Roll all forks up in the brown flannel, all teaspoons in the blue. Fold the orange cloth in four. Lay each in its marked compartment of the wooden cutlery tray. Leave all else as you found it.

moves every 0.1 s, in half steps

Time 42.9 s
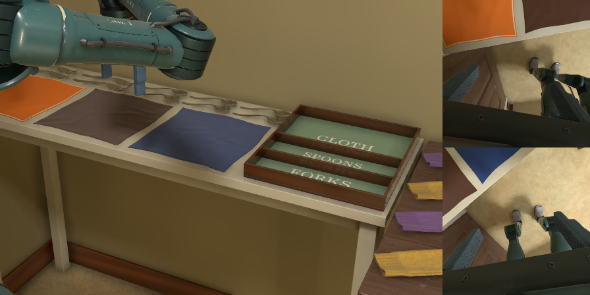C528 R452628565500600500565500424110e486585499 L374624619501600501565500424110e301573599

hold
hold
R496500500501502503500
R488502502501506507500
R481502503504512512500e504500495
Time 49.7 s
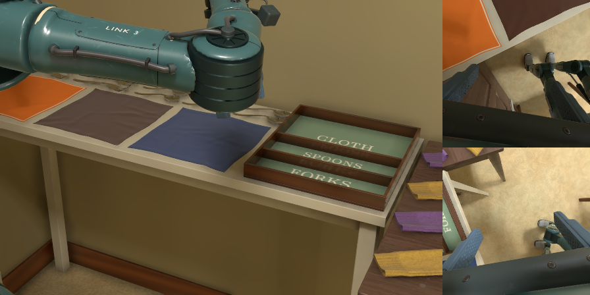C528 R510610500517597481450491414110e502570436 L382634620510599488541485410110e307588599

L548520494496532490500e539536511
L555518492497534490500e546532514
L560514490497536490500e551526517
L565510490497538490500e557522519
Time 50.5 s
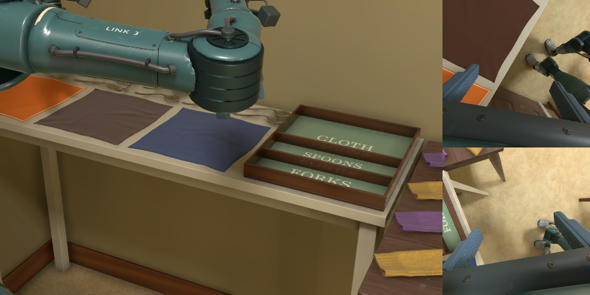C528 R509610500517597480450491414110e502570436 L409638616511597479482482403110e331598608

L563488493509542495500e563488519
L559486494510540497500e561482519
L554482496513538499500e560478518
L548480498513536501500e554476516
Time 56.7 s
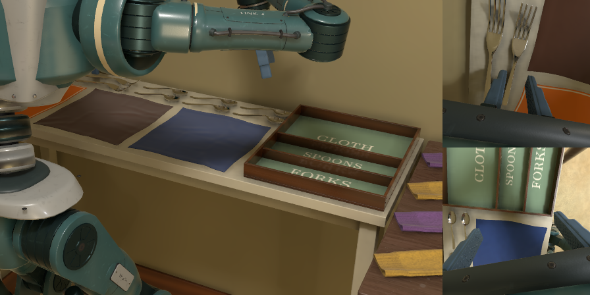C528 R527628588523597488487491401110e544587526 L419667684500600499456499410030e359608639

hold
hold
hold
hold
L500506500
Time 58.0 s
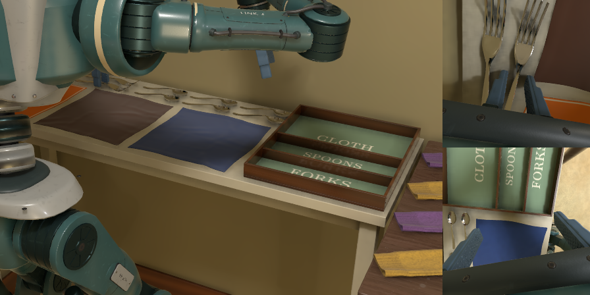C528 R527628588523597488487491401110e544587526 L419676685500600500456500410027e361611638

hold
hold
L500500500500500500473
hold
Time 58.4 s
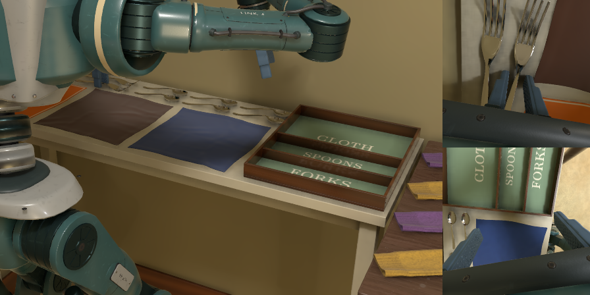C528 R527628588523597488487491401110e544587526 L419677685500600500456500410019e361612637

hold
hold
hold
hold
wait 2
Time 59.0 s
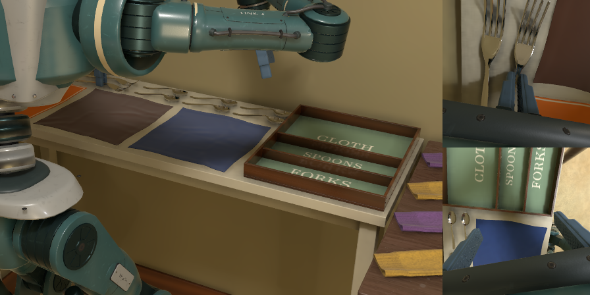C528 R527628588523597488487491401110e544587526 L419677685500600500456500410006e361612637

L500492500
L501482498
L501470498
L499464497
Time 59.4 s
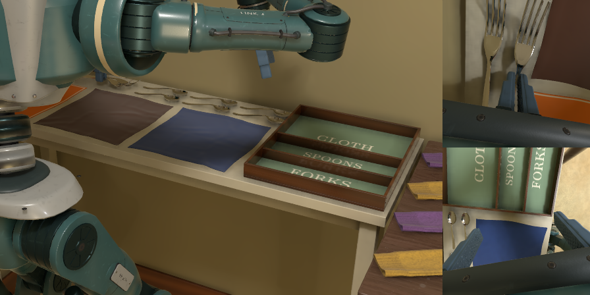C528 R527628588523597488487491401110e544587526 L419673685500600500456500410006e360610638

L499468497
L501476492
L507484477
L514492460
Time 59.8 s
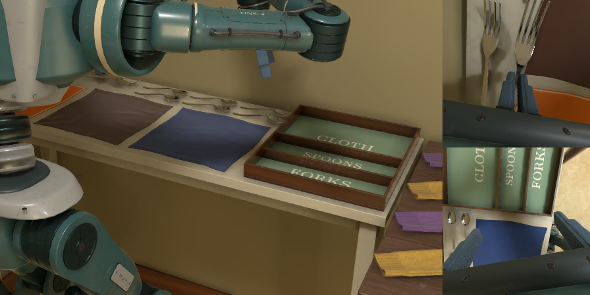C528 R527628588523597488487491401110e544587526 L420667681500600500456500410006e358609638

L525496434e486504497
L531496413e486506497
L536496402
L536498402
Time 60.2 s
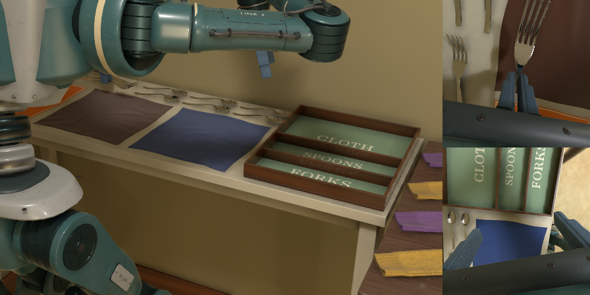C528 R527628588523597488487491401110e544588526 L427667662500600501456501410006e356611637

L530500417
L523500434
L516508455
L510518470
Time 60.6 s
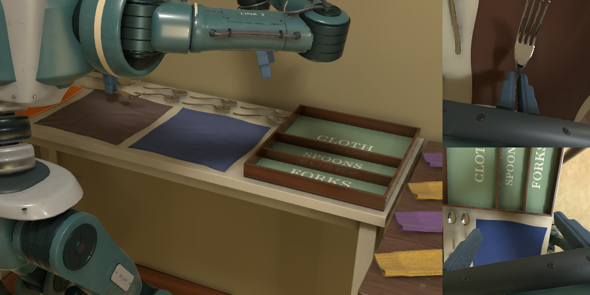C528 R527628588523597488487491401110e544587526 L432668649500600500456500410006e357614636

L507528477
L505534483
L503532486
L501524492
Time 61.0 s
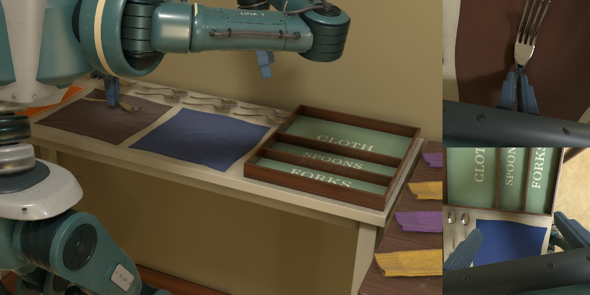C528 R527628588523597488487491401110e544588526 L433675646500600500456500410006e358617635

L500512496
hold
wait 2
L500502500
L500504500500500500514
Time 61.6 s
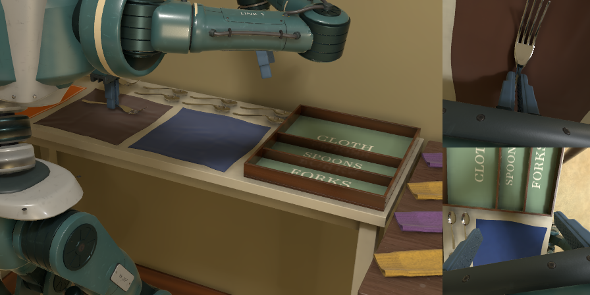C528 R527628588523597488487491401110e544588526 L433676645500600500456500410006e358618634

hold
hold
hold
hold
hold
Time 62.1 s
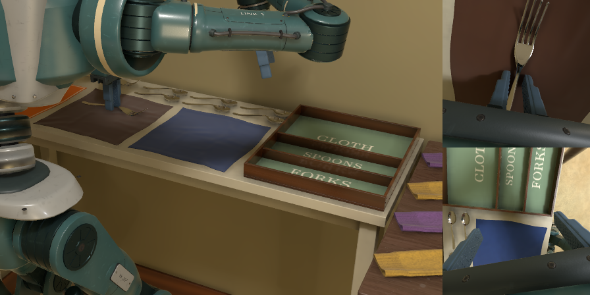C528 R527628588523597488487491401110e544588526 L433676645500600500456500410020e358618634

L499490502
L498478504
L498466506
L497464507
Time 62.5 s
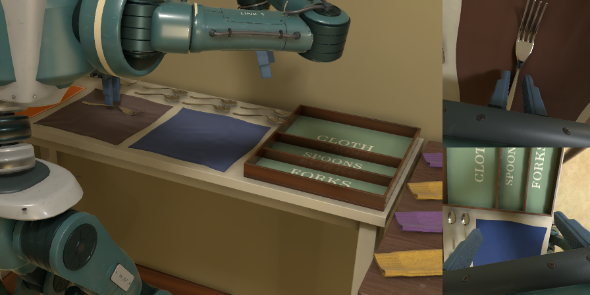C528 R527628588523597488487491401110e544588526 L432672646500600500456500410020e358617635

L497472512
L496484520503500499500
L489492543506500496500
L485496567509500495500
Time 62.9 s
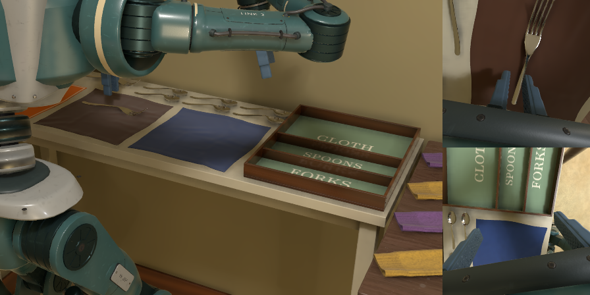C528 R527628588523597488487491401110e544588526 L431667651501600502456502410020e356614636

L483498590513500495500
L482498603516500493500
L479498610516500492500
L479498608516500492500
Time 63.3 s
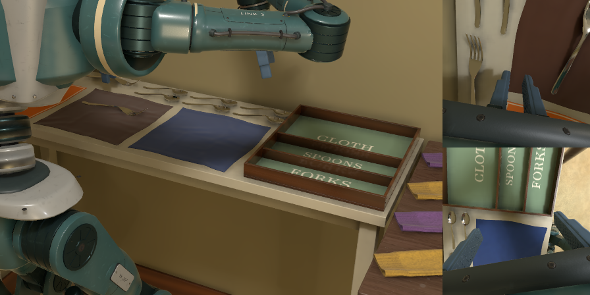C528 R527628588523597488487491401110e544588526 L427667673506599512456514411020e354611637

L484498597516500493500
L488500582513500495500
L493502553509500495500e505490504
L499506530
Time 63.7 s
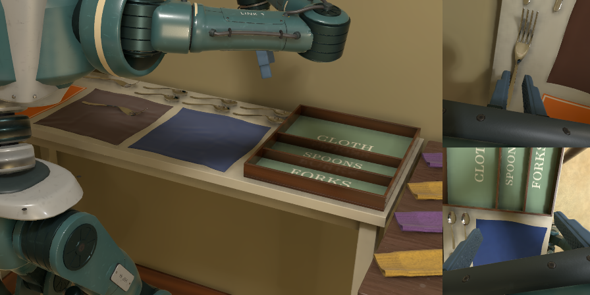C528 R527628588523597488487491401110e544587526 L424667690510597521457523413020e355609638

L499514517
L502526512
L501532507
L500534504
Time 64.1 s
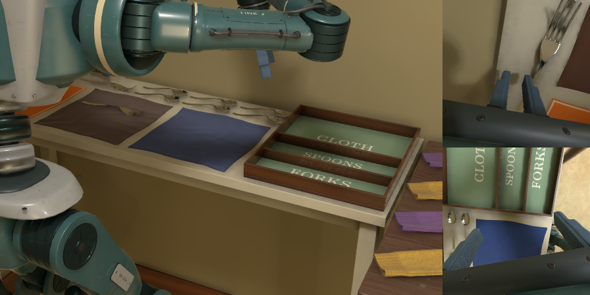C528 R527628588523597488487491401110e544587526 L424671693511597522457524413020e357611638

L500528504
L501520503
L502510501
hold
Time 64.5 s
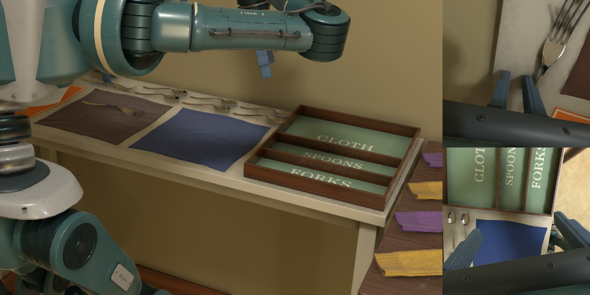C528 R527628588523597488487491401110e544587526 L424676694511597522457524413020e359612637

hold
L498490499500500500503
L499480497497500501504
L499476497495500502500
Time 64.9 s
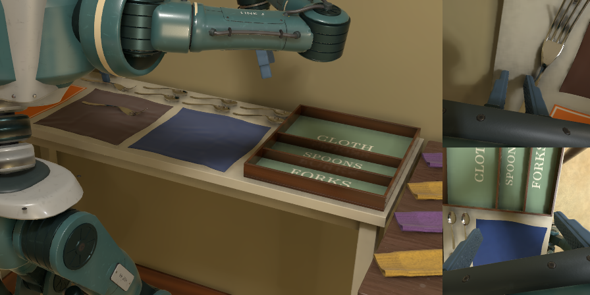C528 R527628588523597488487491401110e544587526 L424674694510597521457523413024e358612637

L499478493494500504500
L498488488491502505500
L496496483486504507500
L496500477484506508500
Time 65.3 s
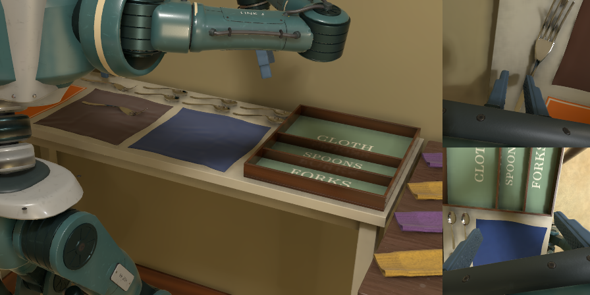C528 R527628588523597488487491401110e544587526 L423671692507599515456517412024e360610638

L497500475483508510500
L497502481485506509500
L498506488490502504500
L497514492492500503500
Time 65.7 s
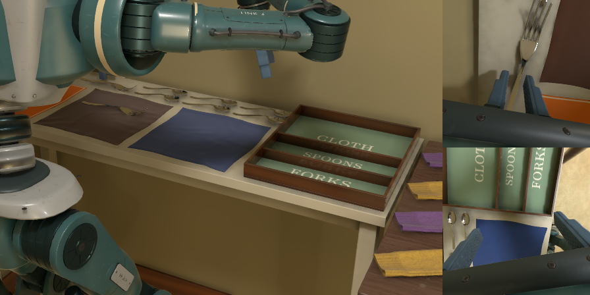C528 R527628588523597488487491401110e544587526 L423672687502600503451503413024e363609638

L498522495
L500524496497500501500
L499520497497500501500
hold
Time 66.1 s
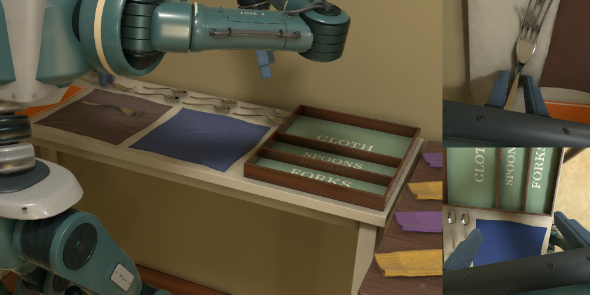C528 R527628588523597488487491401110e544587526 L422677686500600500451500413024e365611638

L500502500
hold
hold
L500498500500500500492
L500496500500500500476
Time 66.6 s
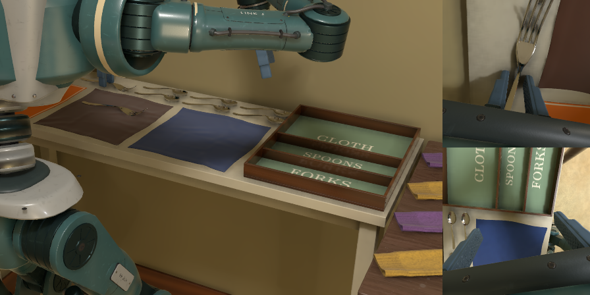C528 R527628588523597488487491401110e544587526 L422677686500600500451500413019e365611638

hold
hold
hold
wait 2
L500492500
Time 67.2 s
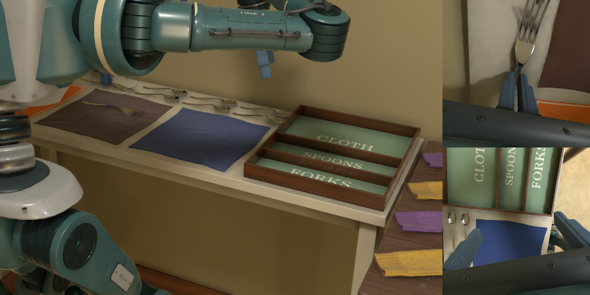C528 R527628588523597488487491401110e544587526 L422676686500600500451500413006e365611638

L500482500
L500472500
L499466497
L500468496
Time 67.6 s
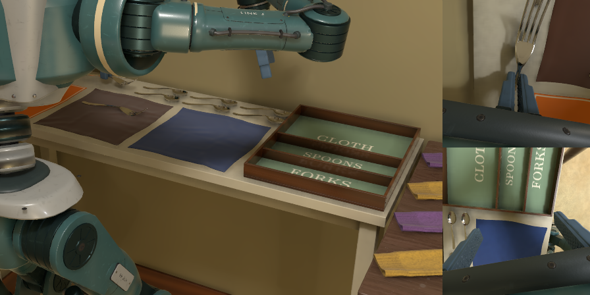C528 R527628588523597488487491401110e544587526 L422671686500600500451500413006e364609639

L501474492
L505482476
L509488456500498500500
L518494430500496500500e476506496
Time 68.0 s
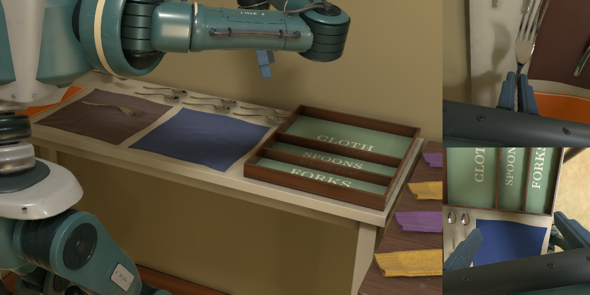C528 R527628588523597488487491401110e544587526 L423667681500600500451500413006e361609639

L523494406500496500500e478508495
L527496392497496501500
L528496395497494501500
L524498410
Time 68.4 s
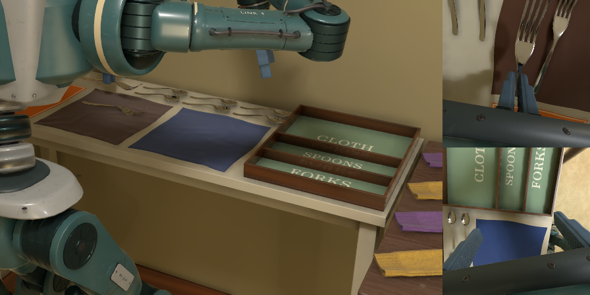C528 R527628588523597488487491401110e544587526 L429665659500600500455500411006e357611637

L517500431
L512510455
L507518473
L506526481
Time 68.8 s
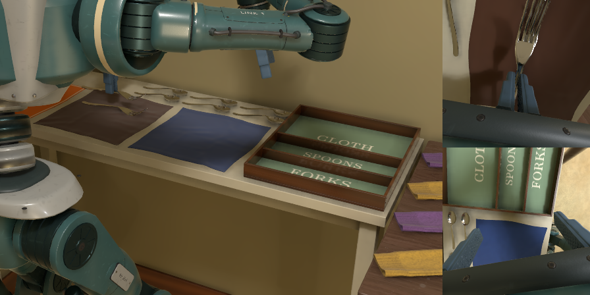C528 R527628588523597488487491401110e544587526 L432667648500600500455500411006e358614636

L504532484
L503530488
L502520494
L501510498
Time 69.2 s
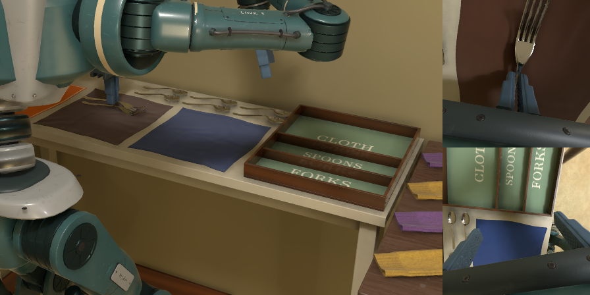C528 R527628588523597488487491401110e544587526 L433673645500600500455500411006e358617634

hold
hold
L500502500500498500510
L500502500500498500516
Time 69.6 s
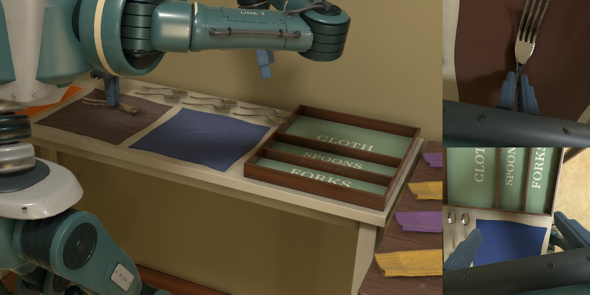C528 R527628588523597488487491401110e544587526 L433674645500600500456500410011e358617634

hold
hold
hold
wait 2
L499490502
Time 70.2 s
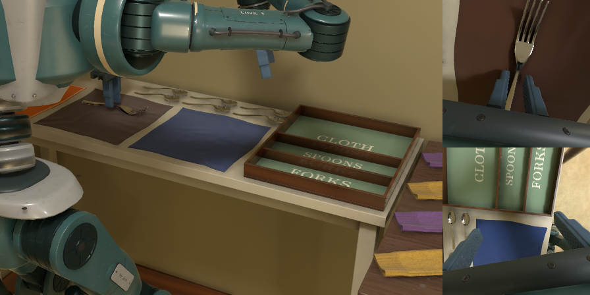C528 R527628588523597488487491401110e544587526 L433674645500600500456500410022e358618634

L497478503
L496468505
L495464507
L494468510
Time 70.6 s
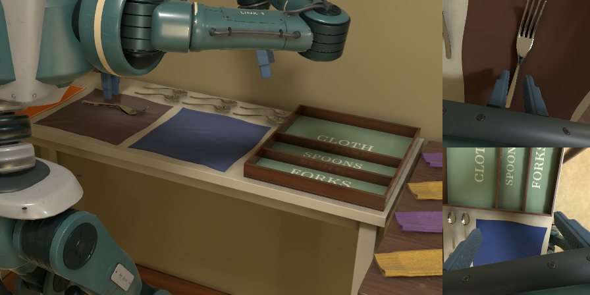C528 R527628588523597488487491401110e544587526 L432668646500600500456500410022e357615635

L487480516
L472488527501500498500
L458492539503500499500
L444494553503500499500
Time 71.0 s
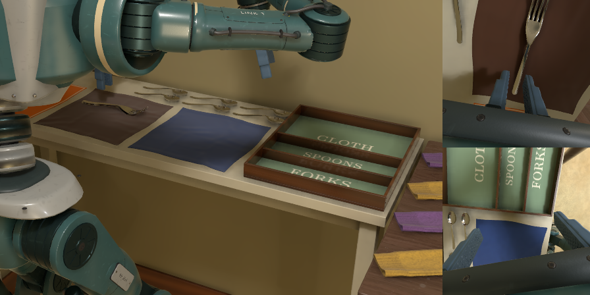C528 R527628588523597488487491401110e544587526 L426664652500600501456501410022e352612636

L436494562503500499500
L427496567503500499500
L424498570503500497500e446474495
L429498568505500498500
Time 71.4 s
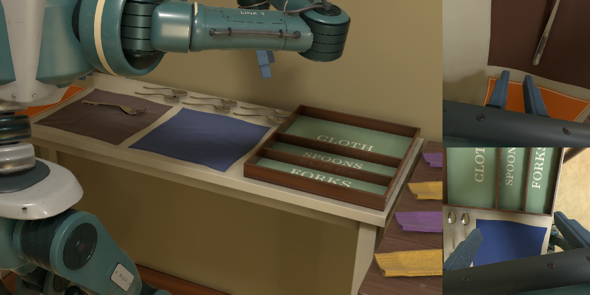C528 R527628588523597488487491401110e544587526 L410663667502600503456503410022e340608635

L433498568
L435500569503500499500
L437502569503500499500
L436504573503500499500
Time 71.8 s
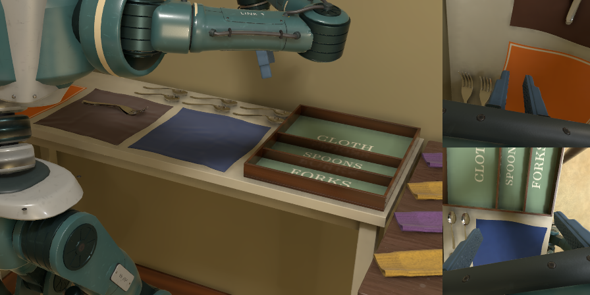C528 R527628588523597488487491401110e544587526 L396663682503600505456506410022e334605633

L434504577503500499500
L438506576503500499500
L443508572504500500500
L453510561
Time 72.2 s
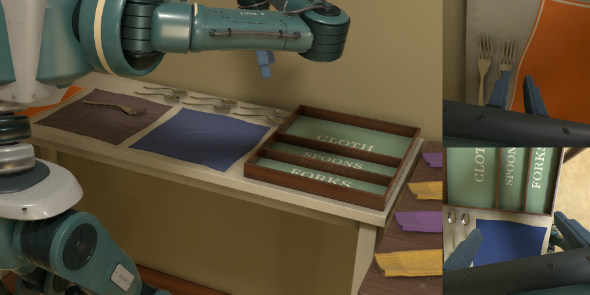C528 R527628588523597488487491401110e544587526 L382665698504600507456508411022e335604634

L462510549
L476514533
L486520518
L492532510
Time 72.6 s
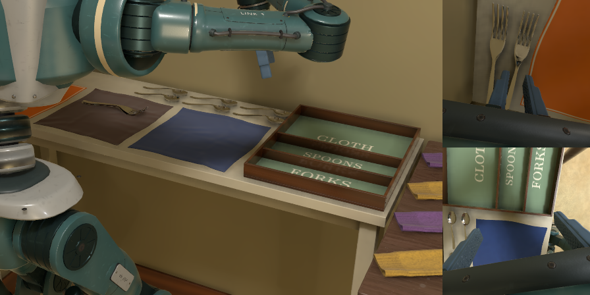C528 R527628588523597488487491401110e544587526 L375668706504600507456508411022e339604635

L496540505
L498538504
L499528502
L499516502
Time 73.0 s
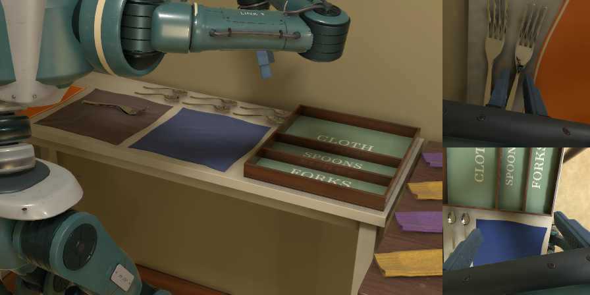C528 R527628588523597488487491401110e544587526 L375675707504600507456508411022e341607635

hold
L500500500
hold
L500500500500500500478
hold
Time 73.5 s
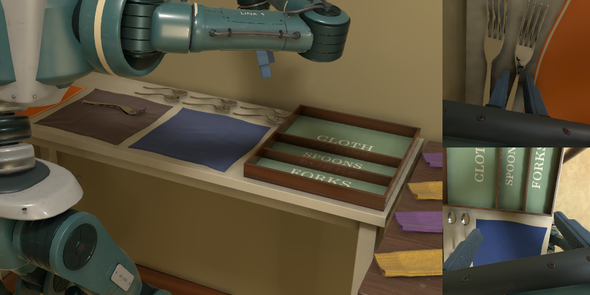C528 R527628588523597488487491401110e544587526 L375676707504600508456508411019e342608635

hold
hold
hold
hold
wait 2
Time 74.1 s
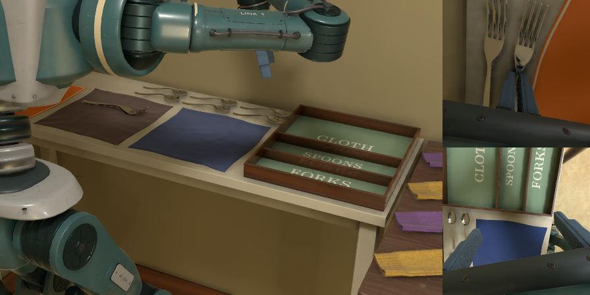C528 R527628588523597488487491401110e544587526 L375676707504600508456508411006e342608635

L501490498
L502480496
L502468496
L500462496
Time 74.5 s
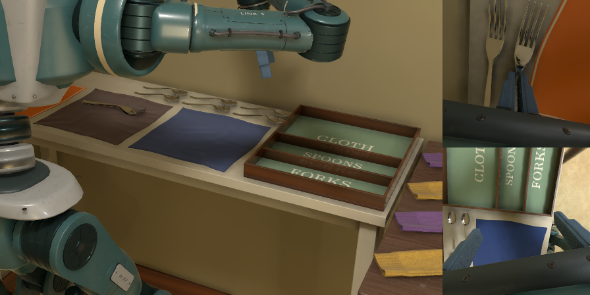C528 R527628588523597488487491401110e544587526 L375672706503600508456508411006e340606635

L502462494e483480499
L506468492
L513478484
L521488474
